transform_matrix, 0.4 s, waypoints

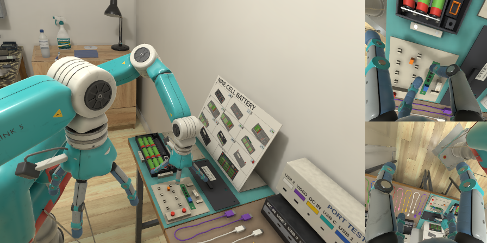R 344 -238 329, 0 0 -100, 0 100 0, 126, tips 0 -73 123, 72 0 123, 0 72 123, -72 0 123. L 498 110 56, -1 0 -100, 4 100 0, 22, tips 0 18 123, 92 0 112, 0 -18 123, -96 0 109. Base. Camera 484 -544 699, 1 85 -53, 99 6 11
right matrix: -1.000 0.000 -0.001 0.344 0.000 1.000 -0.001 -0.238 0.001 -0.001 -1.000 0.329; gripper: 0.126; thumb: 0.000 -0.073 0.123; index: 0.072 0.000 0.123; middle: 0.000 0.072 0.123; ring: -0.072 0.000 0.123
left matrix: -0.999 0.038 -0.011 0.498 0.038 0.999 0.002 0.110 0.011 0.002 -1.000 0.056; gripper: 0.022; thumb: 0.000 0.018 0.123; index: 0.092 0.000 0.112; middle: 0.000 -0.018 0.123; ring: -0.096 0.000 0.109
base: 0.000 0.000 0.000

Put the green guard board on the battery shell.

right matrix: -1.000 0.000 -0.001 0.345 0.000 1.000 0.000 -0.238 0.001 0.000 -1.000 0.329
left matrix: -0.915 -0.403 -0.011 0.542 -0.403 0.915 0.008 0.062 0.007 0.012 -1.000 0.042; index: 0.095 0.000 0.109; ring: -0.097 0.000 0.109
